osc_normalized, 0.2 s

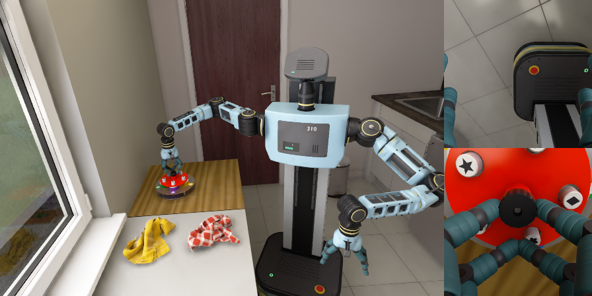R 161 -625 812, 1 0 -100, 71 -70 0, 22, tips 19 -19 130, 19 19 131, -19 5 126, -19 -5 126. L 390 198 718, 0 0 -100, 0 -100 0, 112, tips 19 66 131, 19 -66 131, -19 -66 131, -19 66 131. Base. Camera 1167 157 1493, -82 -40 -42, -41 91 -8

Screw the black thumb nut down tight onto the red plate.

[-0.020, 0.046, -0.001, -0.008, 0.000, -0.703, 0.87, 0.000, 0.000, 0.000, 0.000, 0.000, 0.000, 0.000, 0.000, 0.000, 0.000, 0.000, 0.000, 0.000, 0.000, 0.000, 0.000, 0.000, 0.000, -1.00, 0.000, 0.000, 0.000, 0.000, 0.000, 0.000, 0.000, 0.000, 0.000, 0.000, 0.000, 0.000, 0.000, 0.000, 0.000]
